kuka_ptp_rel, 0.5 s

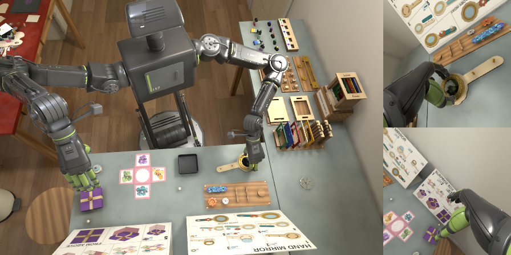R joints 0 123 31 106 111 -74 34, 407 -339 1222, -1 1 -100, 100 -5 -1, 96, tips 15 -12 123, 21 106 124, 4 106 125, -13 107 122, -28 104 102. L joints 65 62 -83 112 43 -55 55, 491 250 829, 1 0 -100, -99 13 -1, 53, tips 14 -12 124, 23 -80 125, 6 -80 125, -10 -40 66, -21 -39 59. Torso joints 390. Base. Camera 711 -146 1940, -40 17 -90, 38 92 1

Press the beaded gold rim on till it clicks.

R: PTP_REL {A1 0.30, A2 -0.23, A3 -0.09, A4 0.19, A5 -0.08, A6 -0.14, A7 0.03}
L: PTP_REL {A1 3.59, A2 0.63, A3 2.02, A4 2.17, A5 5.12, A6 -3.96, A7 -2.76}
L: GRIP(38.0)
L: SET_thumb({thumb_x -0.9, thumb_y -5.6, thumb_z -0.3})
L: SET_index({index_x -0.4, index_y 8.6, index_z -0.3})
L: SET_middle({middle_x -0.1, middle_y 7.8, middle_z -0.1})
